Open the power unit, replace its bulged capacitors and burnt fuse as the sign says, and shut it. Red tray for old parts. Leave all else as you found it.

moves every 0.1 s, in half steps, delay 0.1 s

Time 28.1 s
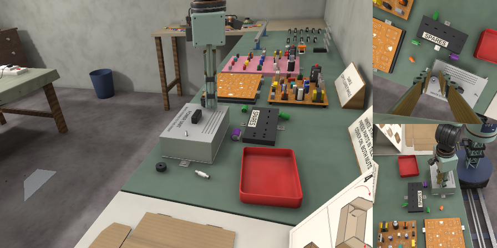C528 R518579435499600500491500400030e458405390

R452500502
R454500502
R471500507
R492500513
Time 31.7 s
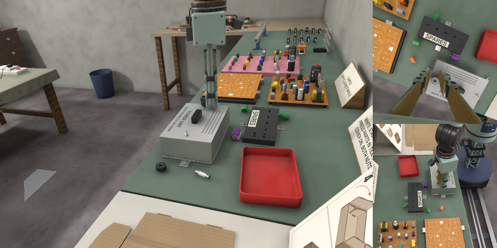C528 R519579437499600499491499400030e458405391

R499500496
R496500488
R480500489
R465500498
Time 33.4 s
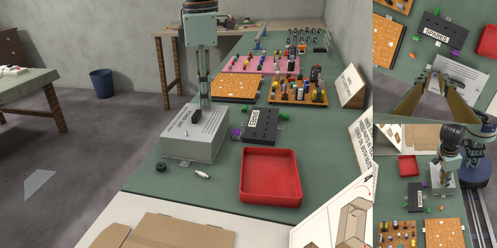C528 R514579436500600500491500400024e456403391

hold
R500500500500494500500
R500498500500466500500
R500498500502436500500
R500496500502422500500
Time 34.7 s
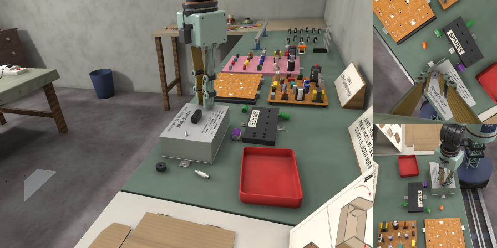C528 R514579436500600500549500413024e456402391

hold
R500498500500506500500
R500502500500534500500
R500502500500564500500
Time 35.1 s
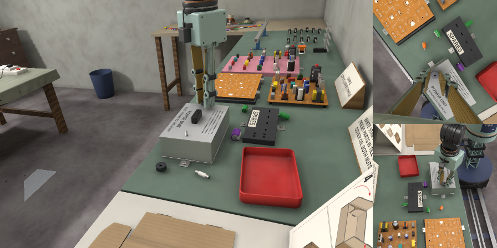C528 R514579436500600500546500411029e455402391

R500504500500580500500
R500504500500576500500
R500502500500548500500
R500500500500518500500
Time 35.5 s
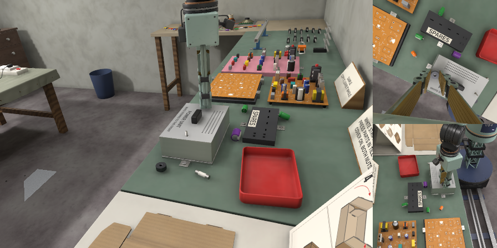C528 R514579436500600500494500400029e456403391

hold
hold
R518500499
R534500496
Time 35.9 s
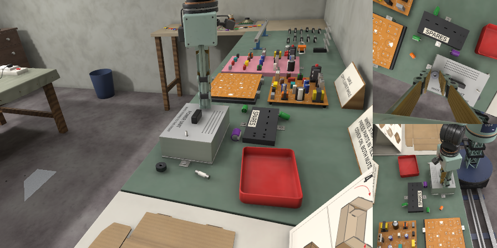C528 R514579436500600500491500400029e456403391

R527500492
R505500491
R481500497
R464502500
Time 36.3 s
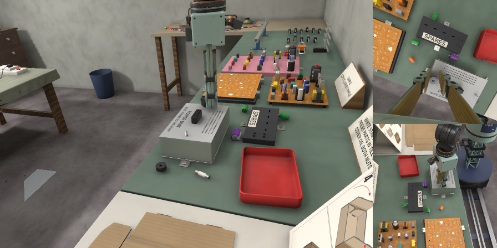C528 R518579435500600500491500400030e458404390

R449500500
R452500502
R469500509
R492500513
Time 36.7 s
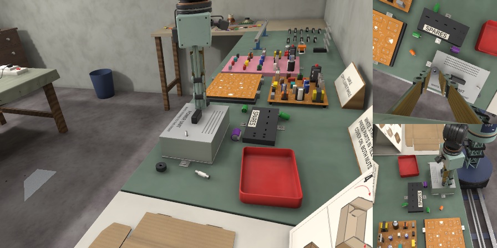C528 R509579436501600500491500400029e454401391

R518502511
R537502502
R549500500
R544500499
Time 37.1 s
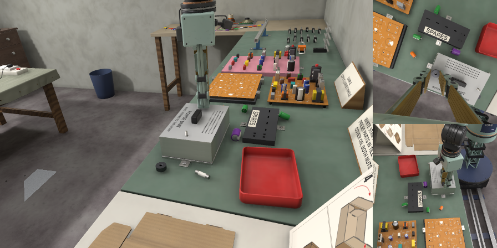C528 R514579437500600499491499400030e455403392

R529500491
R508500487
R480500489
R463500498
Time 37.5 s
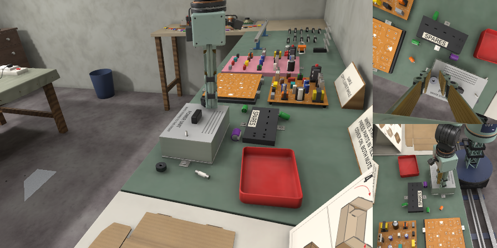C528 R518579435499600500491500400030e458404390

R452500502
R454500504
R471500509
R494500513
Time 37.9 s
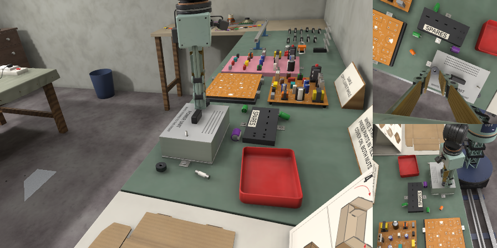C528 R509579436501600500491500400029e454401391

R520500511
R537500502
R549500500
R542500499
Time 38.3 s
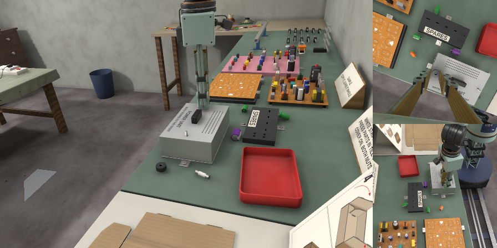C528 R514579437500600499491499400030e455402392

R510500498
R479500497
R471500499
hold
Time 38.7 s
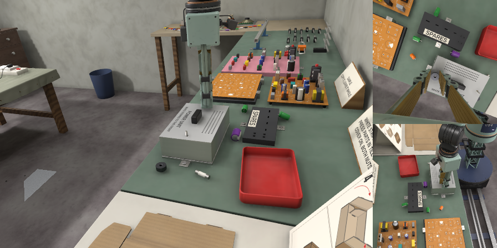C528 R514579437500600500491500400029e457403391

hold
R502498500
hold
hold
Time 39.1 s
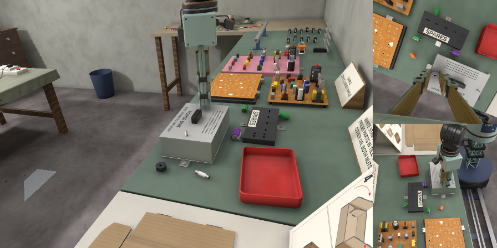C528 R514579436500600500491500400029e456402391

R500500500500500500485
hold
hold
hold
hold
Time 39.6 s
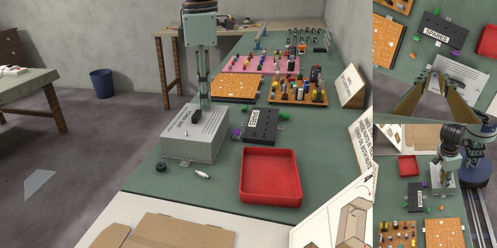C528 R514579436500600500491500400025e456402391

hold
R500498500500482500500
R500496500500450500500
R500494500500444500500
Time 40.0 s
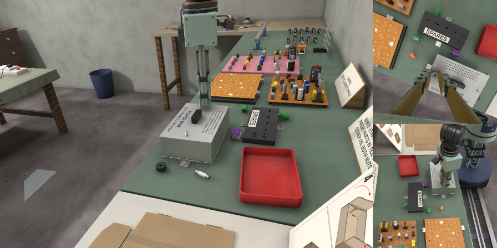C528 R514579436500600500495500400025e456402391

R500494500500468500500
R500496500500488500500
R500496500
hold
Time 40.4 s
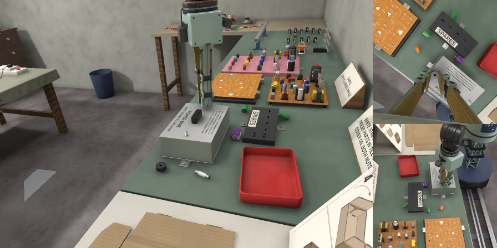C528 R514579436500600500521500402024e455402391

hold
R500496500
R498492502500498500500
R497486507500494500500
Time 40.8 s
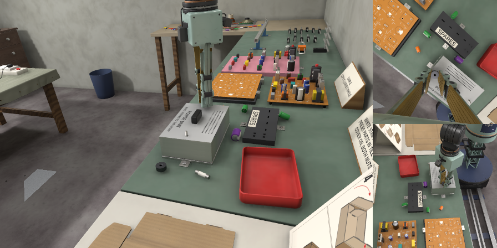C528 R514578436500600500521500402024e455402391

R491486522500480500500
R482490541502462500500
R475498555500448500500
R470504564500436500500
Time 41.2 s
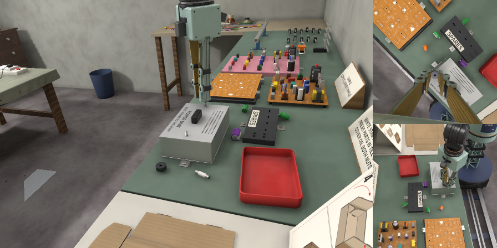C528 R511576442500600500540500408024e453401393

R470514566500436500500
R473530557502444500500
R481552542502460502500
R489574522504478501500
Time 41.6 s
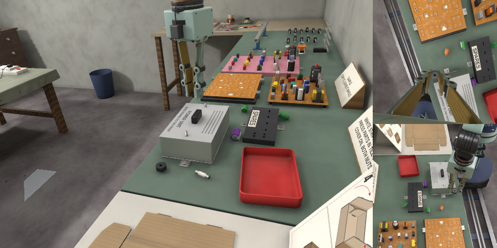C528 R505580455500600499575499434024e449405402

R497578509504490499500
R498570500
R498546498
R500524500
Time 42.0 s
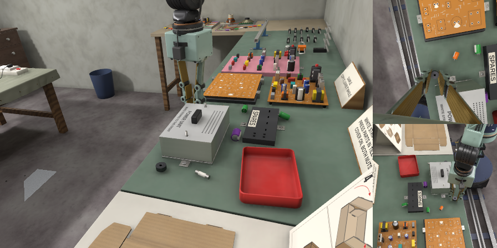C528 R504595457500600500579500439024e453415407

R502510500
hold
hold
hold
